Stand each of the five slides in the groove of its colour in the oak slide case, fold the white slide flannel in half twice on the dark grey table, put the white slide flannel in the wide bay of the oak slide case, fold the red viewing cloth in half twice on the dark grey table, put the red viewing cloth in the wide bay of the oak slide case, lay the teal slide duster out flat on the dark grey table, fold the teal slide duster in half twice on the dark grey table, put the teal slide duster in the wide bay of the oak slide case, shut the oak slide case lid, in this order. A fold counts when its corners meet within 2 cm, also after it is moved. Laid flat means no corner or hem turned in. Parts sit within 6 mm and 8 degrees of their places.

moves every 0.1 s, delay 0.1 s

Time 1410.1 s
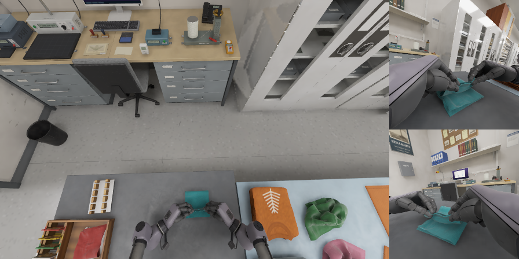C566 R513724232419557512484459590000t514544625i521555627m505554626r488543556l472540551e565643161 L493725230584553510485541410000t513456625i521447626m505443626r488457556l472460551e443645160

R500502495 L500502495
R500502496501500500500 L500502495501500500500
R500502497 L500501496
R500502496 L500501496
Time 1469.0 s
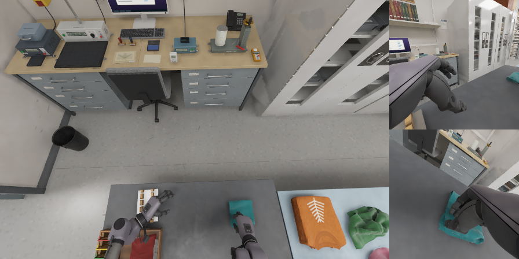C565 R549740221492600504506497600016t519528625i521558626m505558625r489540566l473538559e542630146 L462721243568572516477541412073t515497624i524409626m505409626r489460566l473463560e421641158

R500503500
R500503501
hold
R500501500
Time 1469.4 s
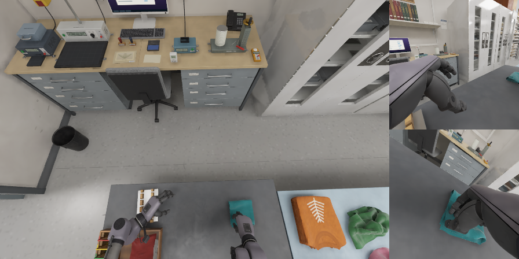C565 R549742221492600504506497600016t519528625i521558626m505558625r489540566l473538559e543631147 L462721243568572516477541412073t515497624i524409626m505409626r489460566l473463560e421641158

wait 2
R500498500
R500495500
R500493500
R500493500
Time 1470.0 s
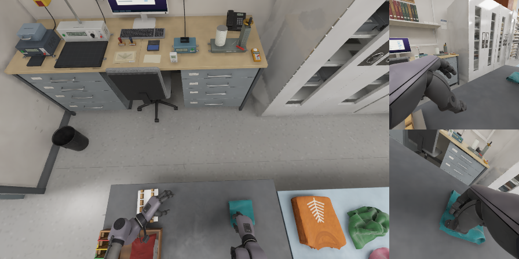C565 R549741221492600503506497600016t519528625i521558626m505558625r489540566l473538559e542631146 L462721243568572516477541412073t515497624i524409626m505409626r489460566l473463560e421641158

R500496500
hold
hold
hold
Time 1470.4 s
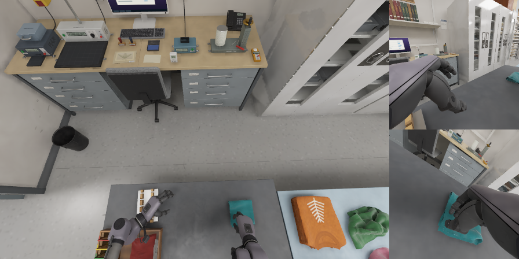C565 R550739221492600504506497600016t519528625i521558626m505558625r489540566l473538559e542630145 L462721243568572516477541412073t515497624i524409626m505409626r489460566l473463560e421641158

R499500499t496502500i501506500m500506500
Rt496498500i501510500m500510500
R499499499501500501500t497494500i501512500m500512500
Rt499491499i501511500m500511500
Rt500490499i501511500m500511500
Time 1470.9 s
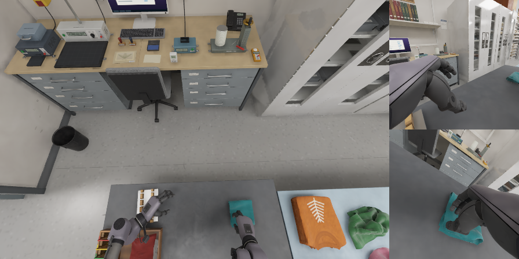C565 R549739221491599504506496600030t515524625i522569626m505569625r489540566l473538559e542629145 L462721243568572516477541412073t515497624i524409626m505409626r489460566l473463560e421641158

R499500500501501500500t500489500i501511500m500511500
R499499499t500489500i501511500m500511500
Rt500489500i501510500m500510500
R499499499501500500500t500490500i501509500m500509500
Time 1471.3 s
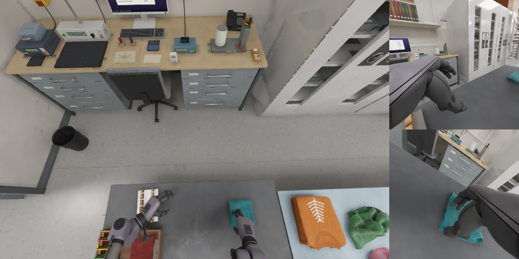C565 R549738220491599505506495600054t515513624i524582626m505582625r489540566l473538559e542629145 L462721243568572516477541412073t515497624i524409626m505409626r489460566l473463560e421641158

hold
R499500499501501501500
hold
R499502500
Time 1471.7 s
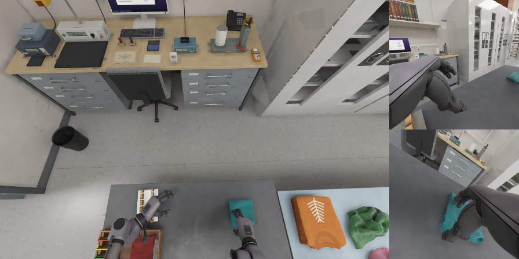C565 R548738220490599507507494600073t515503624i524591626m505591625r489540566l473538559e542629144 L462721243568572516477541412073t515497624i524409626m505409626r489460566l473463560e421641158

R499504500
R500505500
R501505500
R500505501
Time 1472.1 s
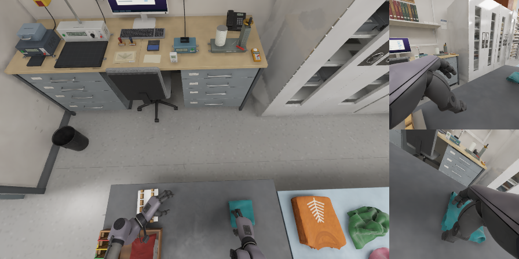C565 R548740220490599507507494600073t515502624i524591626m505591625r489540566l473538559e542629145 L462721243568572516477541412073t515497624i524409626m505409626r489460566l473463560e421641158

R500505500
R500505500
R500504500
hold
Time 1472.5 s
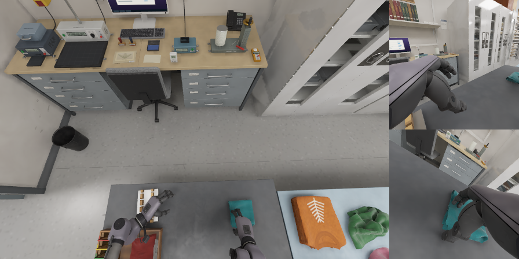C565 R548742220490599507507494600073t515502624i524591626m505591625r489540566l473538559e542631146 L462721243568572516477541412073t515497624i524409626m505409626r489460566l473463560e421641158

R500501500
hold
hold
Rt502515500
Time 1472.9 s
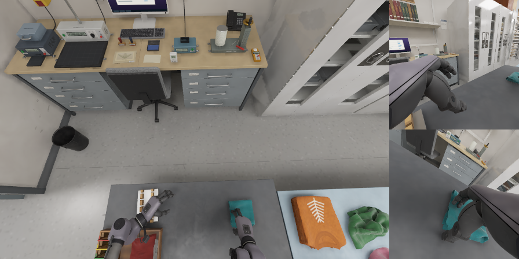C565 R548742220490599507507494600073t515502624i524591626m505591625r489540566l473538559e542631147 L462721243568572516477541412073t515497624i524409626m505409626r489460566l473463560e421641158

Rt502516500
hold
Rt501507500
Rt501504500
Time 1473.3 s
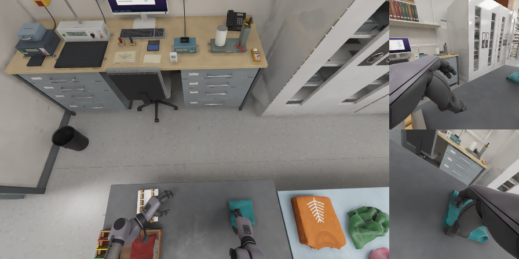C565 R548742220490599507507494600060t517516625i524591626m505591625r489540566l473538559e542631147 L462721243568572516477541412073t515497624i524409626m505409626r489460566l473463560e421641158

hold
hold
Rt501503500
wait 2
Rt500504499
Ri500501501m500509500
Rt501505499
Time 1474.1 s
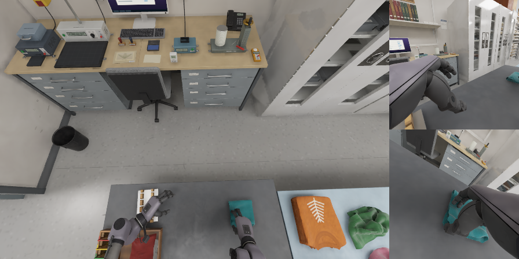C566 R553740220490599507508494600055t518521624i524591626m505591625r489540566l473538559e547629146 L467719243568572515477541412073t515497624i524409626m505409626r489460566l473463560e426639158

Rt501504500i500502500m500508500
Ri500504500
hold
Ri500503500
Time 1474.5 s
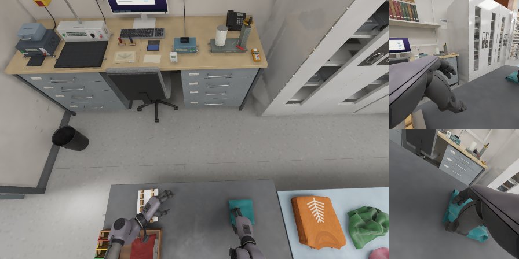C565 R548742220490599507507494600058t518525624i525596626m505600625r489540566l473538559e542631147 L462721243568572516477541412073t515497624i524409626m505409626r489460566l473463560e421641158

Ri500504500
Ri500504499
Ri500503499
hold
hold
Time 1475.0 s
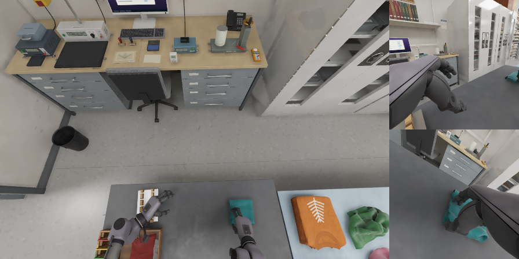C565 R548742220490599507507494600060t518525624i525599626m505601625r489540566l473538559e542631147 L462721243568572516477541412073t515497624i524409626m505409626r489460566l473463560e421641158

R500499500
R500497500
R500496499
R500497497
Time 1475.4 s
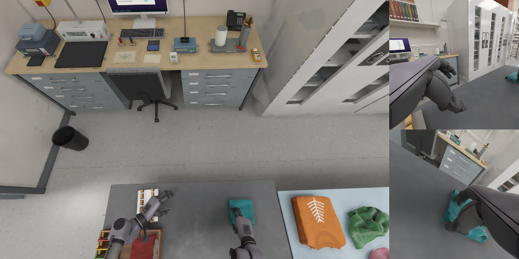C565 R548742220490599507507494600060t518525624i525601625m505601625r489540566l473538559e542631146 L462721243568572516477541412073t515497624i524409626m505409626r489460566l473463560e421641158

R500497497
R500497497
R500496498
R500495499
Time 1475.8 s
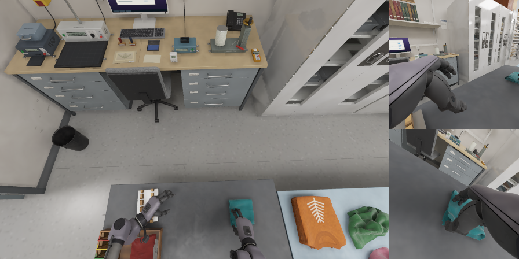C565 R548740219490599507507494600060t518525624i525601625m505601625r489540566l473538559e542629145 L462721243568572516477541412073t515497624i524409626m505409626r489460566l473463560e421641158

R501494500
R501494500
R502494502
R504493506
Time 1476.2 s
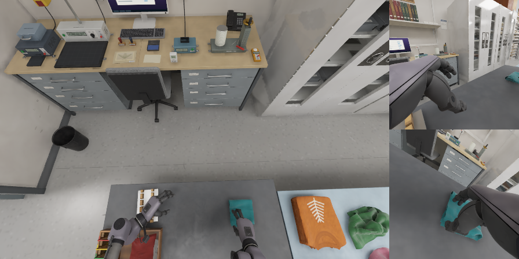C565 R549738219490599507507494600060t518525624i525601625m505601625r489540566l473538559e542628144 L462721243568572516477541412073t515497624i524409626m505409626r489460566l473463560e421641158

R505492508
R505492507
R503495504
hold
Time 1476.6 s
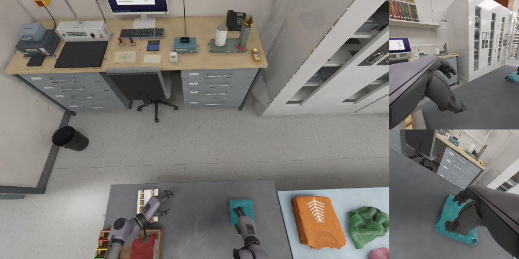C565 R551734222490599507507494600060t518525624i525601625m505601625r489540566l473538559e543627143 L462721243568572516477541412073t515497624i524409626m505409626r489460566l473463560e421641158

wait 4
R500500501
hold
hold
hold
